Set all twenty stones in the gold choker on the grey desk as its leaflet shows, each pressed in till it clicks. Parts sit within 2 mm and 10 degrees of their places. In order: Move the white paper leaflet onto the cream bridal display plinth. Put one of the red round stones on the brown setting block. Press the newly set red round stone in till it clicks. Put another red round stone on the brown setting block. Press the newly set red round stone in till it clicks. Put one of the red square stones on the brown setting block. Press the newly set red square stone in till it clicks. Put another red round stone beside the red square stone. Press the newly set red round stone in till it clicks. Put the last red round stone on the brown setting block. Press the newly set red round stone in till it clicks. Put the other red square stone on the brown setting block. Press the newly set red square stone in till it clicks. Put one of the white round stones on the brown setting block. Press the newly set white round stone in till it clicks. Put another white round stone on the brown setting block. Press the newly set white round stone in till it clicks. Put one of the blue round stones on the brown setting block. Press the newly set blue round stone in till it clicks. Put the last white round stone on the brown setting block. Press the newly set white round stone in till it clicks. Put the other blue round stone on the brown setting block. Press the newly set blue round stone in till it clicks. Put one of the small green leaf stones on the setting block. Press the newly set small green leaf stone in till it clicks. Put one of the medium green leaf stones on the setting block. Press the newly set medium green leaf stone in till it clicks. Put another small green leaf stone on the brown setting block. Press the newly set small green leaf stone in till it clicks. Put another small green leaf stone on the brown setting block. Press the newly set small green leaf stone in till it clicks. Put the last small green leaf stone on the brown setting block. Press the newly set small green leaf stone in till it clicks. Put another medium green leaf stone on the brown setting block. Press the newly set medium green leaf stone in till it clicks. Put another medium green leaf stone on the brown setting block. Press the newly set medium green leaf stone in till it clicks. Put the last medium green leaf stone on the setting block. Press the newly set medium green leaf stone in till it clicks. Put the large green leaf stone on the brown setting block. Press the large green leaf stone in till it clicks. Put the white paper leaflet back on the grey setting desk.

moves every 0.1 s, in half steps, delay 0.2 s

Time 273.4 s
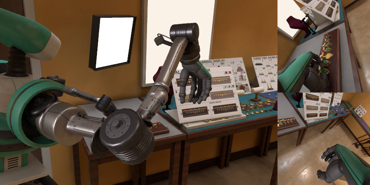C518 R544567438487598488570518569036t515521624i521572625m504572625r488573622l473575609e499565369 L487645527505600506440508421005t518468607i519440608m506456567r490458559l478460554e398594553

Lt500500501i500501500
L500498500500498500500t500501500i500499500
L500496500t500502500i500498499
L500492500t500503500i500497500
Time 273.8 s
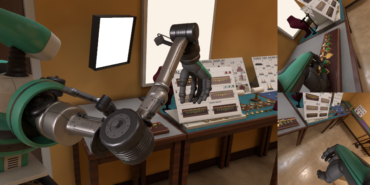C518 R544567438487598488570518569036t515521624i521572625m504572625r488573622l473575609e499565369 L487645527505600506440508420006t518469607i518440608m506456567r490458559l478460554e398594553

L500488500t500503500i500497500
L500486500i500496500m500500502r500500502l500500502
L500488500i499497500m500500504l501501503
Lm500500505l501501504
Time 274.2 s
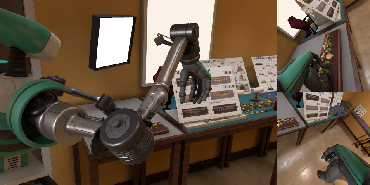C518 R544567438487598488570518569036t515521624i521572625m504572625r488573622l473575609e499565369 L487644527505600506441508420011t518472607i519436608m506456567r490458559l478460554e398593553

Lm500500505r500500502
hold
Lr500500502l500500501
Lt500497500i500503500r500501503l500500501
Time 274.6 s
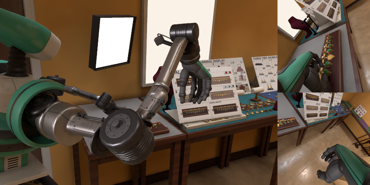C518 R544567438487598488570518569036t515521624i521572625m504572625r488573622l473575609e499565369 L487643527505600506441508420012t518472607i518434608m506457573r490458562l479461558e398593553

Lt500495500i501505500
L499500498500502500500r500501502
Lt500497500i501505500
Li500505500
Lt500498500i500505500
